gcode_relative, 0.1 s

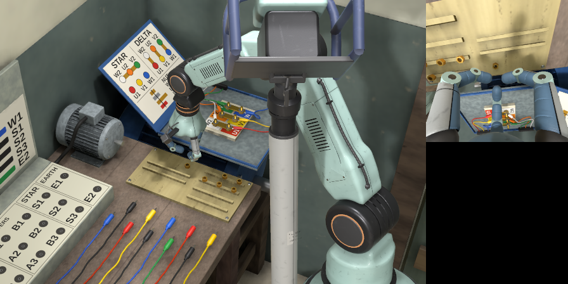R 437 221 57, 1 0 -100, 100 5 1, 20, tips 0 -18 133, 15 9 132, -16 9 132. Base. Camera -847 685 1344, 68 -28 -67, -37 -93 2

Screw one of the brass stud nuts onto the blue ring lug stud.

G91 G1 X-1.4 Y1.4 Z-5.6 A0.3 B0.1 C2.0 S20.1
